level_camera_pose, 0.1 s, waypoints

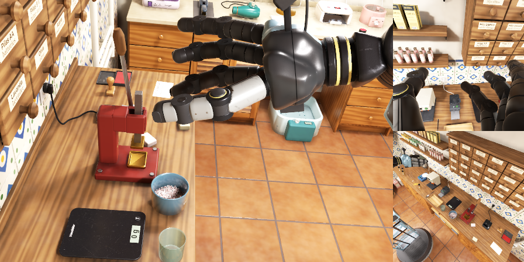R 9 274 472, -95 28 11, 11 -1 99, 116, tips 0 -76 178, 30 103 172, 0 64 180, -30 16 181. Camera 980, 6 60 80, 99 -10 0
R502568368405528511511499599116t500500500i500500500m500500500r500500500

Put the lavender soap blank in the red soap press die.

R502572368405528511511499599100t500512500m500493499r500479491
